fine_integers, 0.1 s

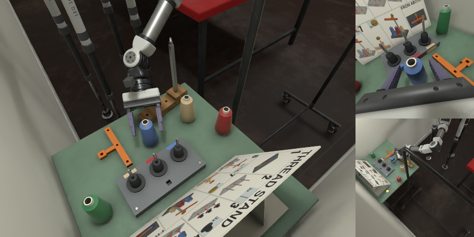R 787 -324 856, 68 -51 -53, -60 -80 0, 72. Base. Camera 1135 -504 1379, -46 41 -79, 72 69 -7
78656,-32353,85556,23805,-7980,13192,7238,0,0,0

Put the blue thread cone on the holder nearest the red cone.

78848,-32504,84989,23811,-7972,13184,7238,-6,2,0
